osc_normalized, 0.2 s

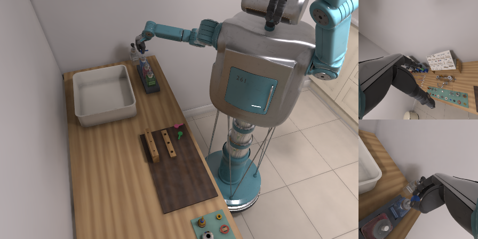R -148 -757 176, -1 -2 -100, -42 -91 2, 16, tips 16 31 124, 24 61 125, 5 63 125. L 415 60 867, 19 0 -98, -98 0 -19, 96, tips 15 12 123, 21 -106 124, 4 -106 125. Base. Camera 1007 134 1133, -59 -31 -75, -47 88 0

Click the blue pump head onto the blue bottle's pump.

[0.001, 0.002, -0.018, 0.000, 0.000, 0.000, 0.98, 0.000, 0.000, 0.000, 0.000, 0.000, 0.000, 0.000, 0.000, 0.000, 0.000, 0.000, 0.000, 0.000, 0.000, 0.000, -1.00, 0.000, 0.000, 0.000, 0.000, 0.000, 0.000, 0.000, 0.000, 0.000, 0.000, 0.000, 0.000]
